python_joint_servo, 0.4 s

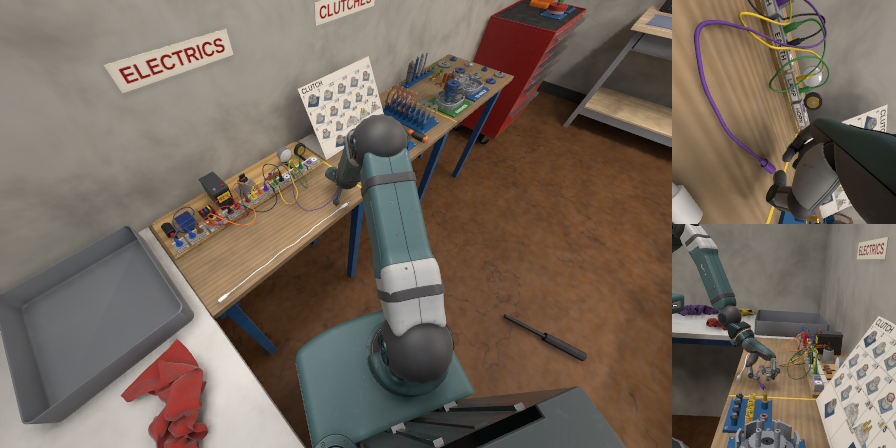R joints 7 54 95 -18 -45, 720 -94 875, 27 -46 -85, 89 46 3, 8, tips 18 31 106, 18 63 108, 6 44 74. Torso joints 686. Base. Camera 11 151 1629, 56 -18 -81, -30 -95 0
arm.servo_j([0.122, 0.942, 1.654, -0.310, -0.779])
arm.gripper.move(0.008)
arm.move_thumb(0.018, 0.031, 0.106)
arm.move_index(0.018, 0.063, 0.108)
arm.move_middle(0.006, 0.044, 0.074)
torso.move(0.686)
base.move(0.000, 0.000, 0.000)

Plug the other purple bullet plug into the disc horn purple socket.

arm.servo_j([0.123, 1.008, 1.622, -0.346, -0.780])
arm.move_index(0.018, 0.064, 0.108)
